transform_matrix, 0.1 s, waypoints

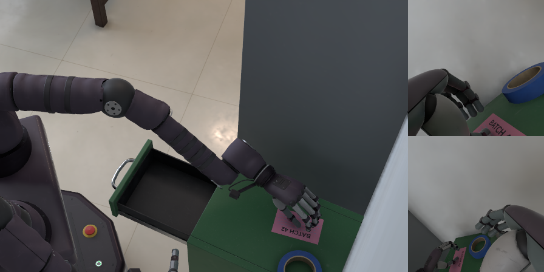R 453 -408 856, 66 65 -38, 69 -72 -3, 114, tips 15 -24 137, 21 109 141, 4 109 141, -13 110 136, -28 111 118. L 770 -303 647, 34 -57 -75, -39 64 -67, 27, tips 15 -22 139, 21 -64 140, 4 -64 140, -13 -65 136, -28 -67 121. Camera 286 -965 2281, 17 52 -84, 95 -32 -1
right matrix: 0.292 0.690 0.662 0.453 0.245 -0.724 0.645 -0.408 0.924 -0.026 -0.381 0.856; gripper: 0.114; thumb: 0.015 -0.024 0.137; index: 0.021 0.109 0.141; middle: 0.004 0.109 0.141; ring: -0.013 0.110 0.136; little: -0.028 0.111 0.118
left matrix: -0.858 -0.385 0.340 0.770 -0.514 0.639 -0.573 -0.303 0.004 -0.666 -0.746 0.647; gripper: 0.027; thumb: 0.015 -0.022 0.139; index: 0.021 -0.064 0.140; middle: 0.004 -0.064 0.140; ring: -0.013 -0.065 0.136; little: -0.028 -0.067 0.121

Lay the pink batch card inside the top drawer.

right matrix: 0.292 0.690 0.663 0.453 0.246 -0.724 0.645 -0.408 0.924 -0.025 -0.381 0.856
left matrix: -0.859 -0.383 0.339 0.769 -0.511 0.640 -0.574 -0.301 0.003 -0.666 -0.746 0.647; gripper: 0.033; thumb: 0.014 -0.015 0.140; index: 0.022 -0.064 0.140; ring: -0.013 -0.064 0.136
